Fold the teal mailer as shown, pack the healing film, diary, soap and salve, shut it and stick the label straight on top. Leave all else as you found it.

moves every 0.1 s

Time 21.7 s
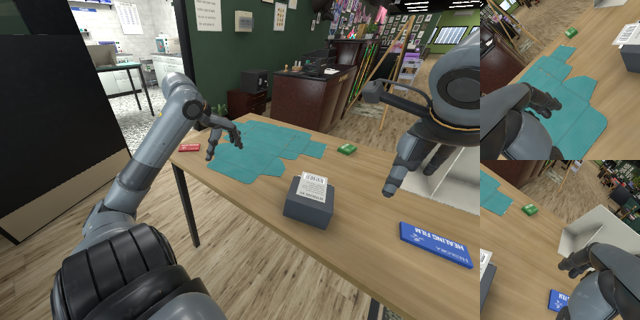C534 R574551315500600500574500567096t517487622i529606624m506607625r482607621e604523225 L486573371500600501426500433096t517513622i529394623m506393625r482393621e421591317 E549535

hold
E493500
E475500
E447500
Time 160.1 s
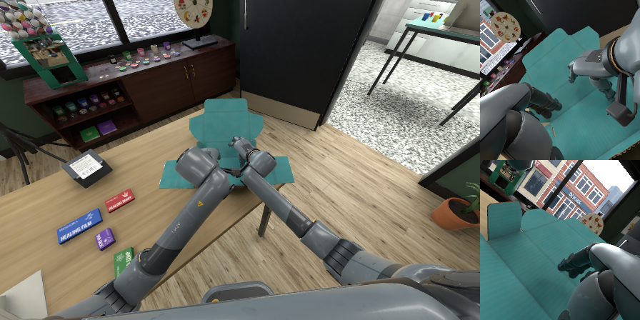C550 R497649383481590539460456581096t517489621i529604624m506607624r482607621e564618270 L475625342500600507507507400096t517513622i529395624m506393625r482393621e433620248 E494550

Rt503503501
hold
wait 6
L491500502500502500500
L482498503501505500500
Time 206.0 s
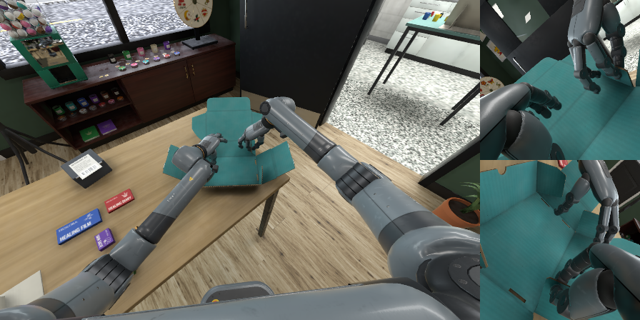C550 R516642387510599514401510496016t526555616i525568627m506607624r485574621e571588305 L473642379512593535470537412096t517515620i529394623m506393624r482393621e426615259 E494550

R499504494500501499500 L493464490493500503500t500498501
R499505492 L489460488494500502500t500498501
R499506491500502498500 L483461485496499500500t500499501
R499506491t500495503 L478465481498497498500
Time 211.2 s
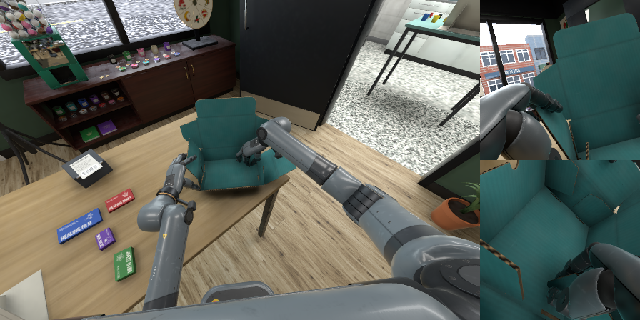C550 R514653377512598514401512504019t527551619i525566627m506607624r485574621e576597297 L456634346530573561525556421096t512514621i529399625m506392625r482393621e457620211 E494550

L511501525496502501500t506499501i500501500e491507525
L507503524496505503500t505500500i500498499e475508525
Rt498500499 L507504518496508505500i500496499e462507522
Rt496497500m500500501 L509505513496510507500t503501500i501494498m500503501e455505519
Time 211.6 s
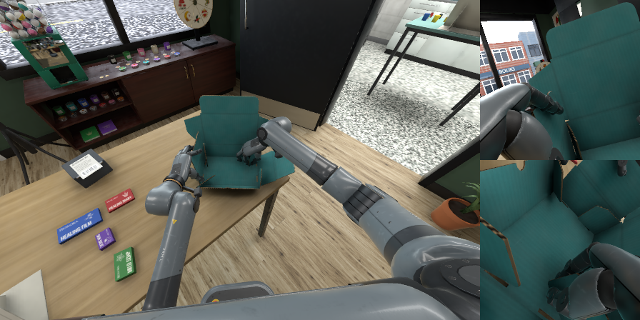C550 R514653377512598514401512505018t527551619i525567627m506605625r485574621e576597297 L458633354528577557520554418096t517511622i528402626m506392624r482393621e451622220 E494550

Rt494496501 L511505508496512509500t502502500i501493498m500504501e452502517
Rt494499499m500503500 L513505505496513511500i501494498e452499516
Rt496504498m500504500 L515505503496513511500t500502499m500507501e457497517
Rt498509496m500505500 L516505502496513511500t499502499i500496498m500510502e463496518
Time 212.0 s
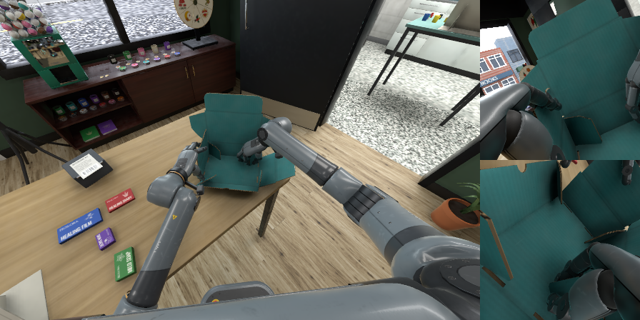C550 R514653377512598515401512505020t524545620i525565627m506599625r485574621e577597296 L461633356521584551502551414096t519512622i529395624m506387623r482393621e437623226 E494550

L517505501495514511500m500513503
Rt503510496 L518506501494515511500t499502499m500515503
Rt504514494 L520509501493517509500t499502499m500517504
Rt504515494 L521512501491519507500t499501500m500520504
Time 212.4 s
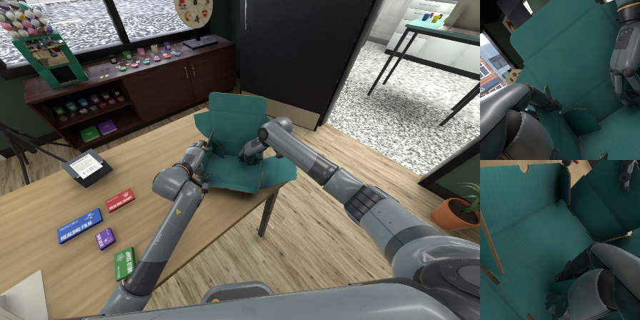C550 R515653377513598514401512505019t527545621i525564627m506596625r485574621e577597296 L463633357508590543484544412096t518514621i529395624m506383621r482393621e431622233 E494550

Rt501515494 L521515500487521504500m500523505
Rt497516493 L520518499485522503500t499499501m500527506
Ri500501500m500507500r500503501 L517520499484523505500
L513521499486526508500m500536508
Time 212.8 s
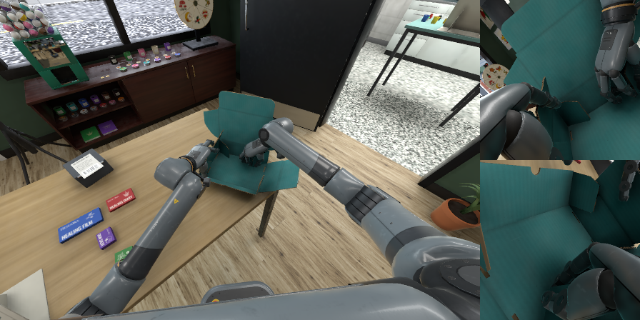C550 R517653377514598514401513504016t531544622i525562626m506591625r485570620e578597297 L468634358512594531478533408096t517514622i529390622m506372616r482393621e425620243 E494550

L503520500491531512500i500503501m500544511
Rr500502500 L479516505493527511500m500546510
L484516500490525505500m500542504
R501509503 L491512497491524501500m500529501
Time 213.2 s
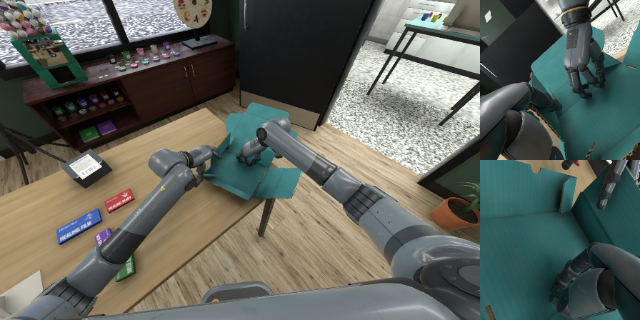C550 R514653376513598513401512503010t526554618i525563626m506598624r485575621e577597296 L467638356509598520447521418096t517513622i529396624m506406626r482393621e411612249 E494550

R502509503r500499500 L493508498494521500500m500517500
L493509499495519500500i500496498m500507500
L494509500496516500500m500502500
L495509499497513500500m500497500
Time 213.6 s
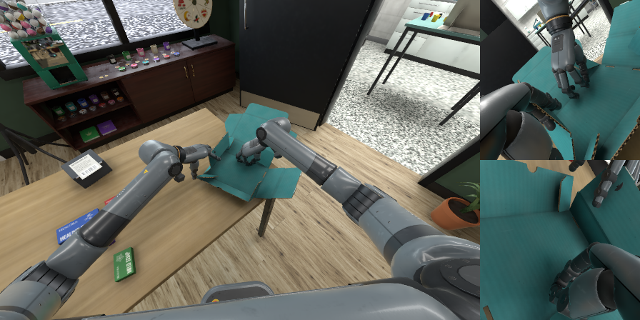C550 R513653376512598513401512503010t526555617i525564626m506598624r485575621e576597297 L463638357512598515431519431091t517513622i529393623m506417626r482393621e403605255 E494550

L498508497497510500500m500493500
L501508496m500490500
R503509501 L503507496m500487500
Li500501500m500484499
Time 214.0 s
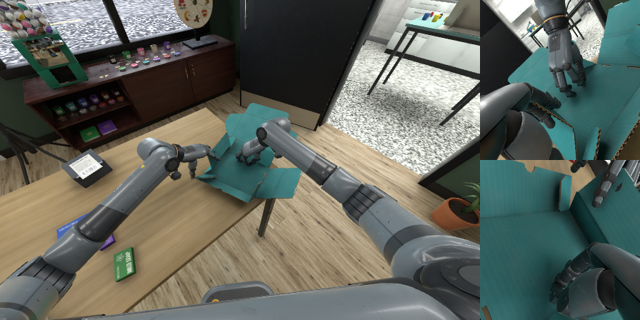C550 R513653376512598514401512503009t526555617i525564626m506598624r485575621e576597296 L462638357512598512428517433095t517513622i529391622m506412627r482393621e402604257 E494550

Li500502501m500482499
Li500503501m500481497
Li500505502m500483497
Li499506502m500482495
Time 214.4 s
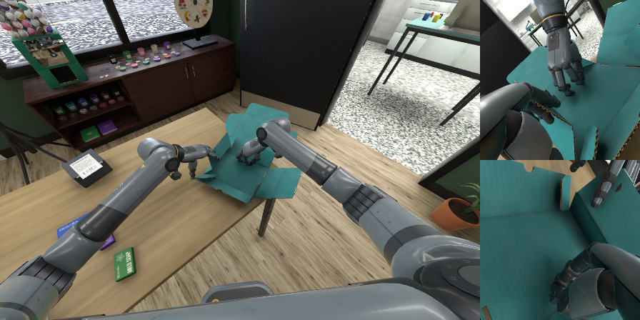C550 R514653376512598514401512504009t526555617i525564626m506598624r485575621e576597296 L462639357512599511428516433096t517513622i530390622m506403628r482393621e402604257 E494550

Li499507503m500481494
Li499507503m500480493
Li499508503m500479492
Li499510504m500477491
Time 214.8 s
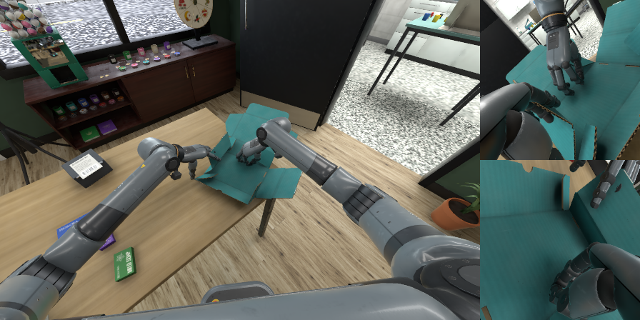C550 R514653376512598514401512504009t526555617i525564626m506598624r485575621e576597296 L462639357511599511428516432096t517513622i530389621m506401628r482393621e402604257 E494550

Li499511504m500476490
Li499512504m500474489
Lm500473488
Li499511504m500473488
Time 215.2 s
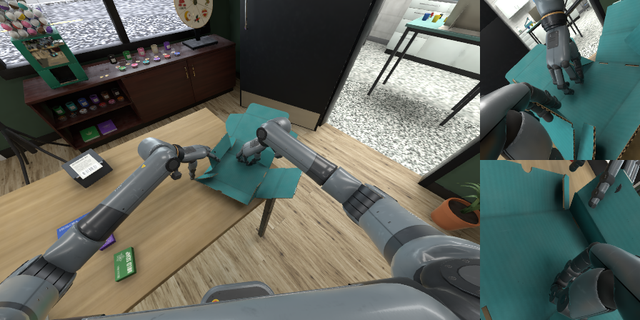C550 R514653376512598514401512504009t526555617i525564626m506598624r485575621e576597296 L462639357511599510428515432096t517513622i529392623m506399627r482393621e402604257 E494550

Lm500472487
Li499512504m500472487
Lm500471487
Li498515505m500472487
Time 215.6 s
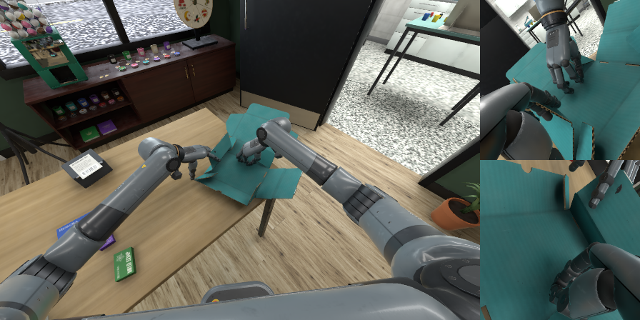C550 R514653376512598514401512504009t526555617i525564626m506598624r485575621e576597296 L462640357511599510429514431096t517513622i529391622m506397626r482393621e402604257 E494550

hold
Li498516505
hold
Li498518505
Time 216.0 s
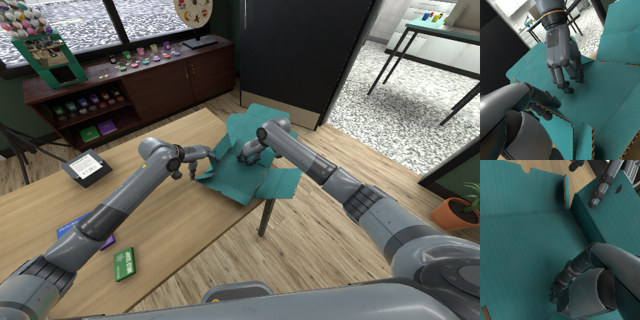C550 R514653376512598514401512504009t526555617i525564626m506598624r485575621e576597296 L462640357511599509429514431096t517513622i529391622m506397626r482393621e402604257 E494550

Li498517505
Li498516505
hold
hold
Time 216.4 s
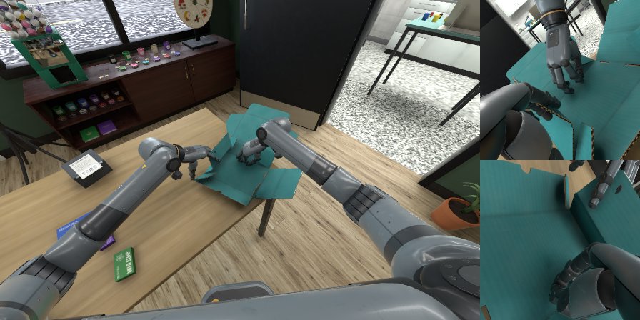C550 R514653376512598514401512504009t526555617i525564626m506598624r485575621e576597296 L462640357511599509429514431096t517513622i529391622m506397626r482393621e402604257 E494550

Li498519505
Li498519505
Li498520505
hold
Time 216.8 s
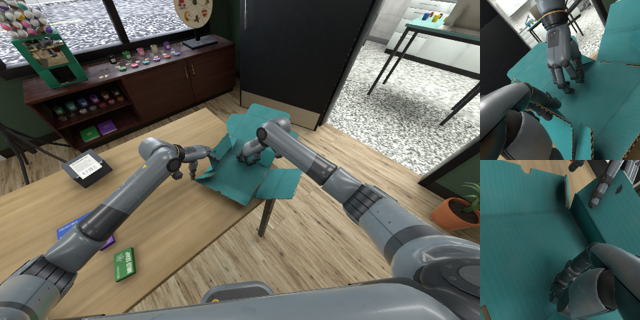C550 R514653376512598514401512504009t526555617i525564626m506597624r485575621e576597296 L462639357511599510429514431096t517513622i529392623m506397626r482393621e402604257 E494550

Li498521506
hold
hold
hold
Li498519505
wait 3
Li498521505
hold
hold
L503502498i498522506m500473487
hold
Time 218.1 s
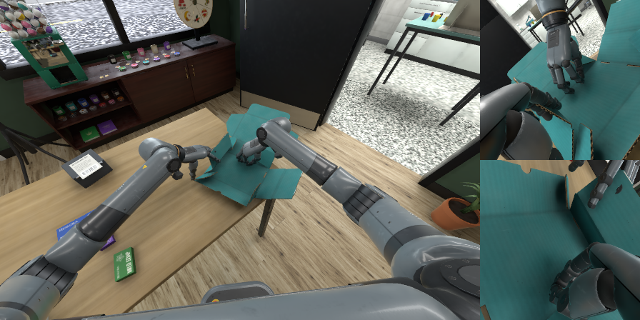C550 R514653376512598514401512504009t526555617i525564626m506597624r485575621e576597296 L462640356511599510429514431096t517513622i529396624m506397626r482393621e403604257 E494550

Li498522505
hold
Li498519504
hold
Li498518504
Li498517504
Li498516504
hold
hold
hold
hold
hold
hold
hold
hold
hold
Li498520505
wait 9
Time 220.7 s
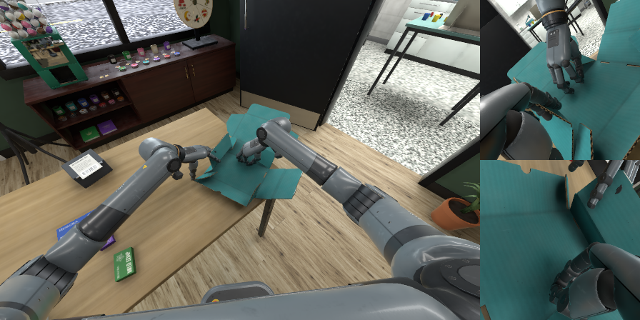C550 R514653376512598514401512504009t526555617i525564626m506597624r485575621e576597296 L462640356511599509429514431096t517513622i529393623m506397626r482393621e403604257 E494550

hold
hold
hold
hold
hold
hold
hold
hold
hold
Lm500473487
hold
hold
hold
Li498519505
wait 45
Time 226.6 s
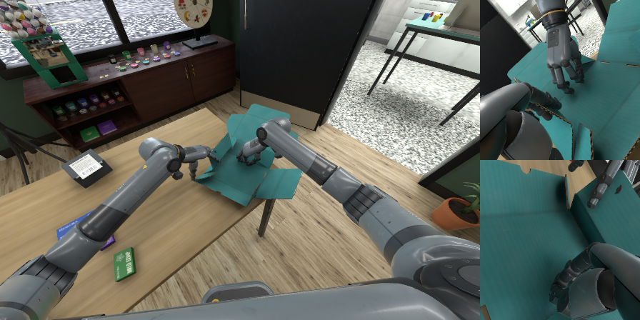C550 R514653376512598514401512504009t526555617i525564626m506597624r485575621e576597296 L462640356511599509429514431096t517513622i529393623m506396626r482393621e402604257 E494550

Lm500472487
hold
Lm500473487
Li498520505
hold
L501499499503505498500m500474487
L499497499503502498500
L496494500503499498500
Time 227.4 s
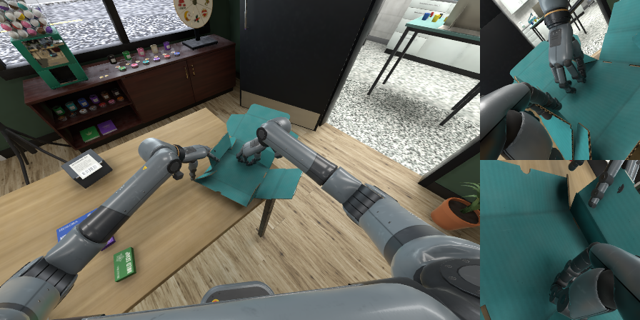C550 R514653376512598514401512504009t526555617i525564626m506597624r485575621e576597296 L462639356510599510431514429096t517513622i529394624m506395625r482393621e403605256 E494550

L493491501504496498500i498518504
L491487501504496498500m500482490
L490483500503497498500i499506501m500487493
L488480501503498498500i500501500
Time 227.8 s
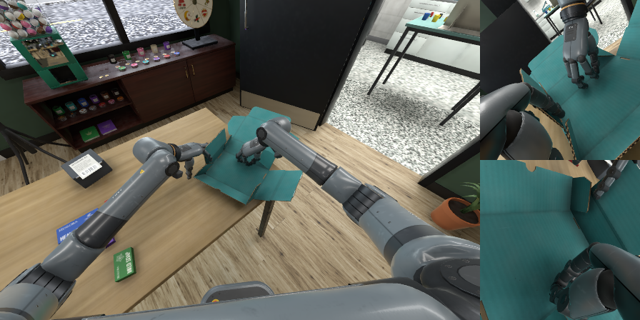C550 R513653376512598513401512503009t526555617i525564626m506598624r485575621e576597296 L458636356509599512440514421096t517513622i528408627m506381619r482393621e402605253 E494550

L486477502503499498500i500497499m500494498
L484475502503500498500i501495498m500500501
L482473502503500499500i501495498m500504502
L481475502501501499500i500495499m500506503
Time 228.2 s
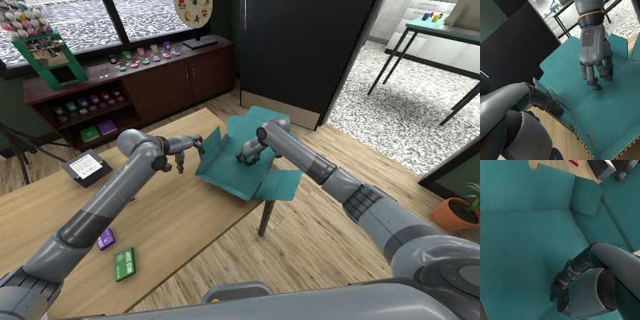C550 R513653376512598513401512504010t526556617i525565626m506599624r485575621e576597297 L451625357509599515444517419096t517513622i528403625m506378618r482393621e398603252 E494550

L481476502500502499500m500507503
L481476503500503500500i501495499m500510504
L482476502500504500500i501494499m500510504
L485480502500504500500
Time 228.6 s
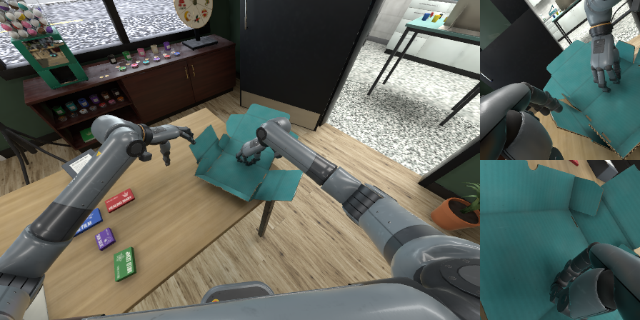C550 R513653376512598514401512504010t526556617i525565626m506599624r485575621e576597297 L443613357510598515441518421096t517513622i529397624m506389623r482393621e393597253 E494550

L489486502499504500500i500497499
L494494503
hold
hold
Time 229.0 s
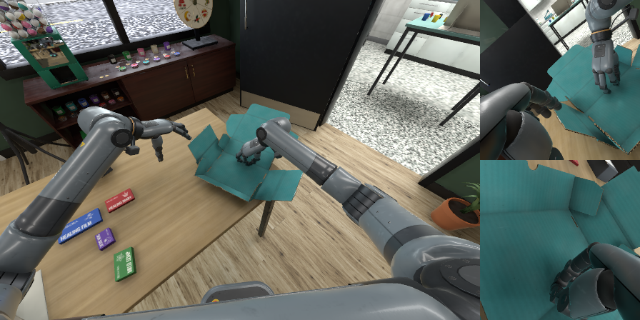C550 R513653376512598514401512504010t526556617i525565626m506599624r485575621e576597297 L440609357511598514438518423096t517513622i529394623m506392624r482393621e391595254 E494550

hold
L500501502
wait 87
L507503495502498499500t500494501i500503501m500502500r500501500
L514506487504496497500t500487502i499512502m500508501r501507500
L523509477506494495500t500483501i498516501m500513500r501512500
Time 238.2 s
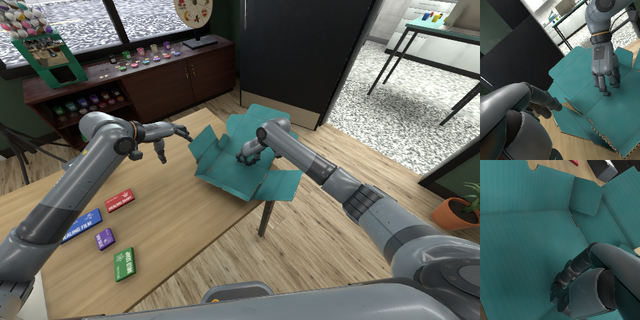C550 R513653376512598514401512504010t526556617i525565626m506599624r485575621e576597296 L443610354512598517441521422093t517507623i529399624m506395624r482396621e392597249 E494550

L529511471508492494500t500486500i499513500m500512500r501511500e516527459
L533514469509491493500t500488500i499510500m500511500r501511500
L533516471509492493500t500487500i499512500m500512500r501511500
L531524479506494495500t500485500i499512500m500512500r501511500
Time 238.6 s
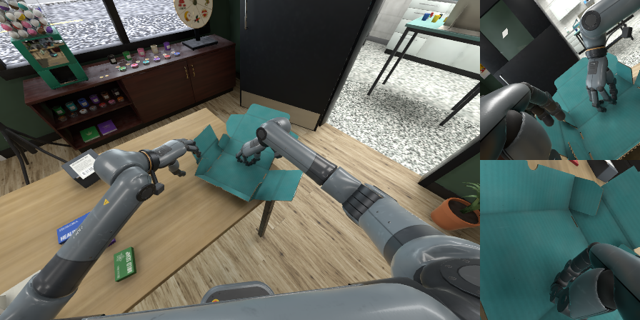C550 R513653376512598514401512504010t526556617i525565626m506599624r485575621e576597297 L455615342517594530452535419063t517491623i527414625m506410625r483409621e401609231 E494550

L527532489504496497500t500488500i499511500m500512500r501511500
L523539498502498498500t500496500i500505500m500512500r501512500
L520542504t500499500i500505500m500510500r501512500
L517539509t500499500i500504500m500505500r500505500
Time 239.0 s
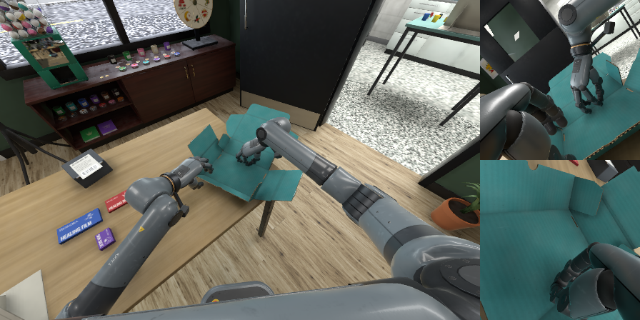C550 R513653376512598514401512504010t526556617i525565626m506599624r485575621e576597297 L466629338519591536458541419036t517479624i526426625m506425625r485424621e413615223 E494550

L513533511t500498500m500503500r500504500
L510527513t500495499i500504499
L508522514t500499500i500501500
L506518512t500496500i500503500m500502500
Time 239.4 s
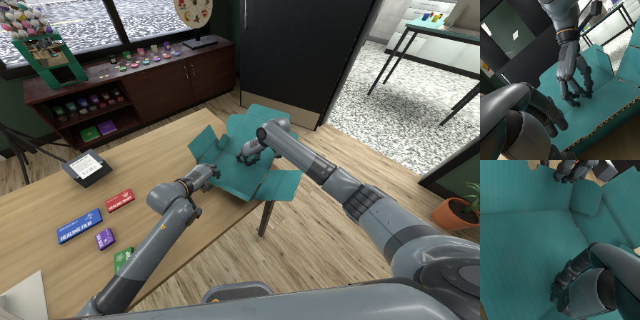C550 R513653376512598514401512504010t526556617i525565626m506599624r485575621e576597297 L471643342519591536458541419029t517476623i526431624m506430625r485430621e418618226 E494550

L504512509t500501500i500499500m500501500
L501506505t500501500i500499500m500499500
L500503502m500499500
hold
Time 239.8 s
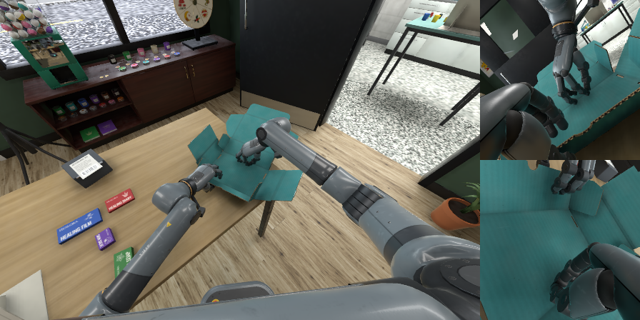C550 R513653376512598514401512504010t526556617i525565626m506599624r485575621e576597297 L473647345519591536458541419029t517476623i526430625m506430625r485430621e419619227 E494550

hold
L500501502t500498500i500502500m500503500r500504500
Lt500496500i500505500m500505500r501506500
Lt500496500m500505500r501506500
Lt500496500i500505500m500505500r501506500
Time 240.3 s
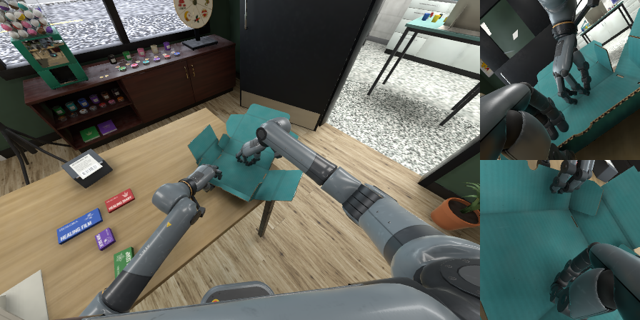C550 R513653376512598514401512504010t526556617i525565626m506599624r485575621e576597297 L472647345519591536458541419022t517473623i525434625m506434625r486436621e419619227 E494550

Lt500497500i500505500m500505500r501506500
Lt500497500i500505500m500505500r501506500
Lt500496500i500505500m500505500r501506499
Lt500496500i500505500m500505500r501506499
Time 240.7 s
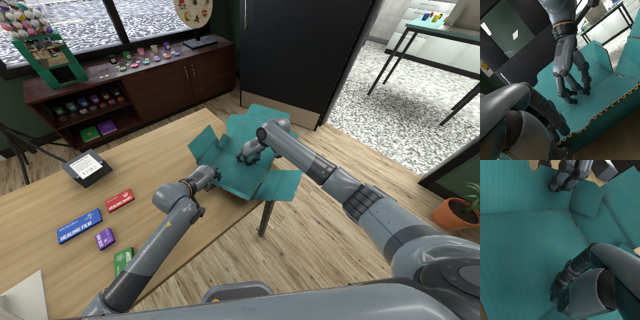C550 R513653376512598514401512504010t526556617i525565626m506599624r485575621e576597297 L472647345519591536458541419012t517469623i525440625m506440625r487443621e419619227 E494550

Lt500496500i500505500m500505500r500505500
Lt500496500i499505500m500506500
Lt500495500i499505500m500505500r500502500
Lt500495500
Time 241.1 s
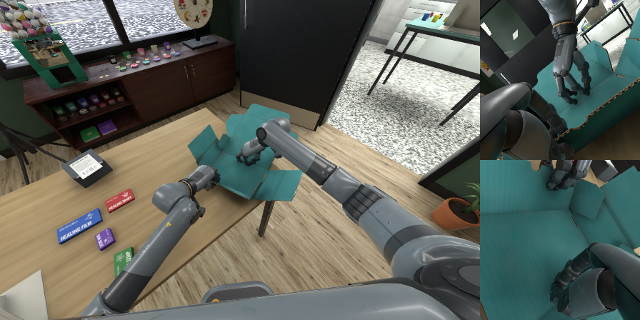C550 R513653376512598514401512504010t526556617i525565626m506599624r485575621e576597297 L472647345519591536458541419002t517465624i524446625m506447625r487448621e419619227 E494550

Lt501494498i500504498m500502498r500504500
Lt502483493i499509495m500505496
Lt504472487i499515492m500508495r500505498
Lt504470486i499515493m500508496r501507497
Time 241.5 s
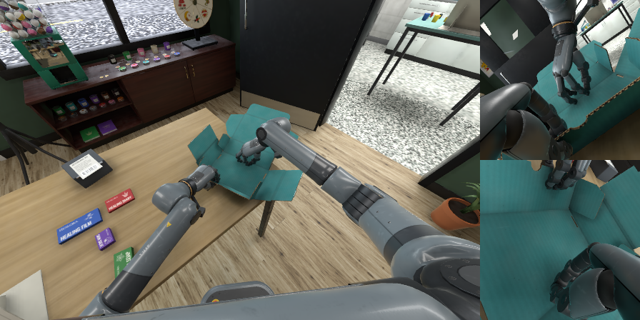C550 R513653376512598514401512504010t526556617i525565626m506599624r485575621e576597297 L472647345519591536458541419000t517463623i524449624m506448624r487449622e419619227 E494550

Li499515493m500508496
hold
Lr501507497
R503505501
R503500501
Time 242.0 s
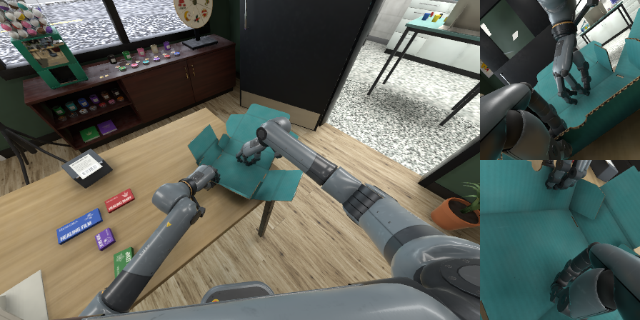C550 R513653376512598513401512504010t526556617i525566627m506600625r485575621e576597296 L473647345519591536457541419000t517463623i524449624m506448624r487449622e419619227 E494550

R502489501
R501476501
R500466501
R500465500
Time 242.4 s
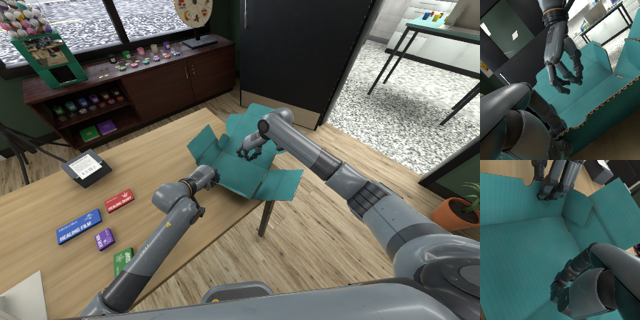C550 R514642376514598513401514504010t526557616i525567627m506601625r485575621e578595297 L472647344519591536457541419000t517463623i524449624m506449624r487449622e419619227 E494550

R500464500 L500501500500498500500
R500464501 L500501499500497500500r501508496
R501464501 L500501496499494500500
R500465500 L500500494499491500500
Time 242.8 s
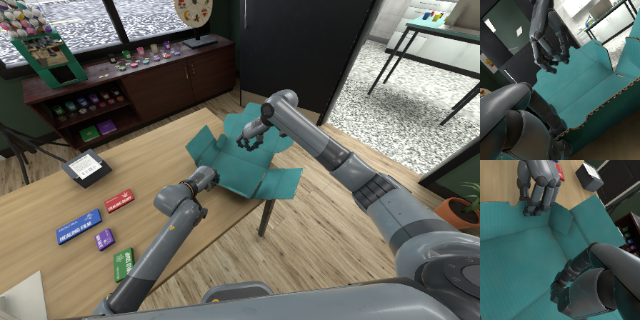C550 R514626376514598513401514504010t526557616i525567627m506601625r485575621e580590299 L473647343516592537462540417000t517463623i524449624m506449624r487449622e423620224 E494550

R500470500 L501500494500489499500
R500479500 L501500494500488499500e531504483
R500487500 L501500494500488500500e526502485
R500495500 L502500494500488500500e522501488
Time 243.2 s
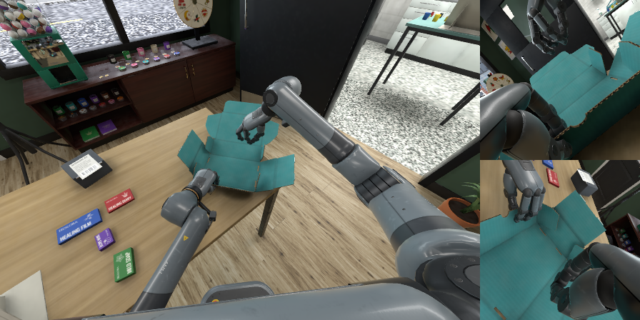C550 R514618376514598513401514504010t526557616i525567627m506601625r485575621e581587301 L473647341511591539475540412000t517463623i524449624m506449623r487451621e435622217 E494550

R501498501 L503500495500489500500m500506497r500505497e520500489
R502497503500499500500 L503500495500489500500e520499491
R503494506500497501500 L503499495500488500500e518499492
R505492507500496501500 L503500496500488500500e516499494
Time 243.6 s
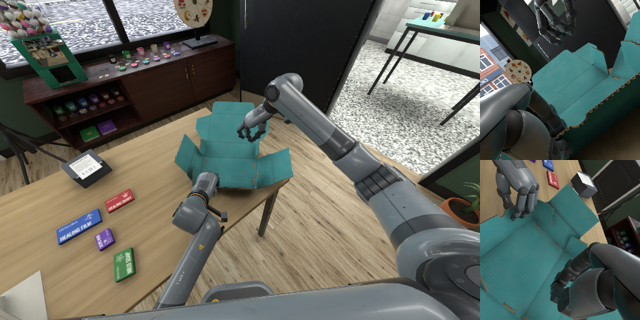C550 R515616378513598514401513501010t526557616i525567627m506601625r485575621e581586302 L474647338503591540493540409000t517463623i524449624m506449624r487450621e443621213 E494550

R506490508500496501500 L504500497500489500500e514499496
R506491509500496501500 L504500497500490500500e511500497
R504492508500496501500 L502500497500491500500e506500499
R503494505 L502500498500494499500
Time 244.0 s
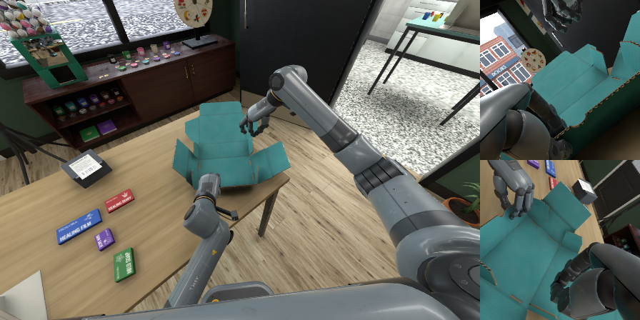C550 R517613381511598514401511496010t526557616i525567627m506601625r485575621e580583305 L475647337498591540504541409000t517463623i524449624m506449624r487451621e448621212 E494550

R502497502500499500500 L501500499500497500500e501500500
L500500499500499500500
hold
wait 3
L499500499
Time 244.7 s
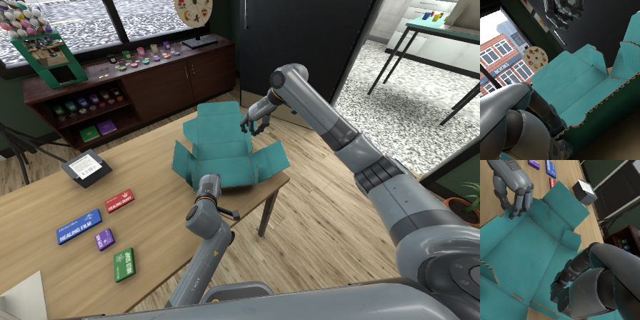C550 R518612381510598514401511495010t526557616i525567627m506601625r485575621e580582305 L475647336497591540507540409000t517463623i524449624m506449624r487451621e448621212 E494550

hold
hold
hold
Rt498479508i501506500m500507500
Rt500480506
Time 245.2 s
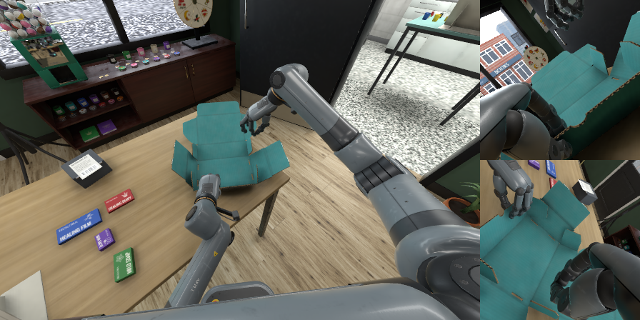C550 R518612381510598514401511495011t526556617i525567627m506601625r485575621e580582305 L475647336497591540507541409000t517463623i524449624m506449624r487451621e448621212 E494550

Rt501480505i501506499
Rt501482502i501506499
Rt499481502i501506499
Rt498482501i500503499
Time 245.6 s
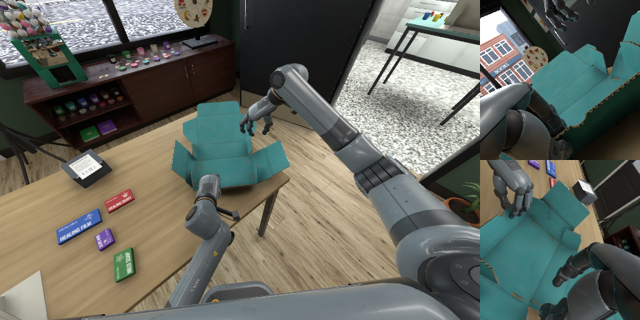C550 R518612381510598514401511495048t526527624i526576626m506607625r485575621e580582305 L475647336497591540507540409000t517463623i524449624m506449624r487451621e448621212 E494550

Lt505471486m500505498
hold
hold
hold
hold
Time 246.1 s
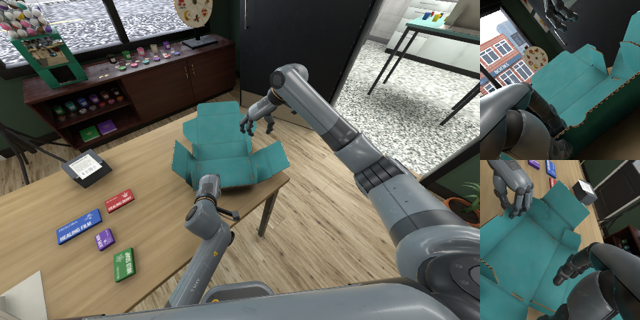C550 R518612381510598514401511495060t524516624i526577625m506607625r485575621e580582305 L475647336497591540507541409000t517462623i524449624m506449624r487451621e448621212 E494550

R496508504500499500500
R492517508500497501500
R488527513500496501500 L500500500
R486534516501496500500
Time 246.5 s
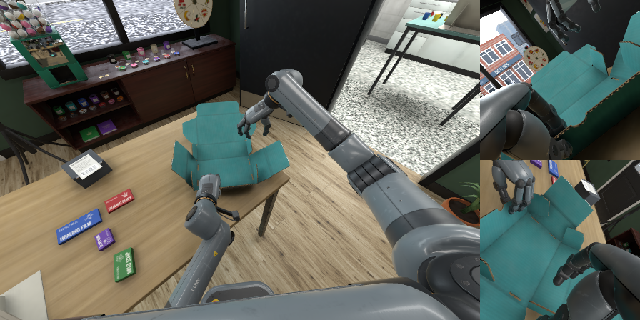C550 R515619384509599514401510491060t524516624i526577625m506607625r485575621e575583307 L475647336497591540507541409000t517462623i524449624m506449624r487451621e448621212 E494550

R488536514501496500500
R492534511
R496530507500499500500
R498526503
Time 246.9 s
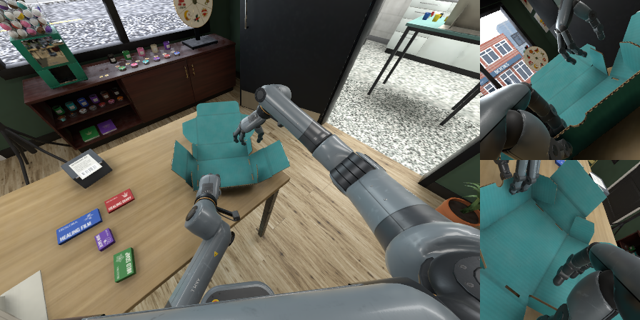C550 R511634389509599514401511487060t524516624i526577625m506607625r485575621e566583308 L475647336497591540507540409000t517462623i524449624m506449624r487451621e448621212 E494550

R499520501
R500514501501500500500
R500507501
hold
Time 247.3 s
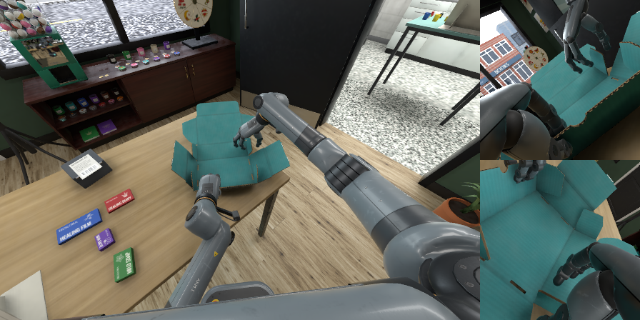C550 R510641390509598515401511487060t524516624i526577625m506607625r485575621e564585308 L475647336497591540507540409000t517462623i524449624m506449624r487451621e448621212 E494550

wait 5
R500499499
hold
hold
hold
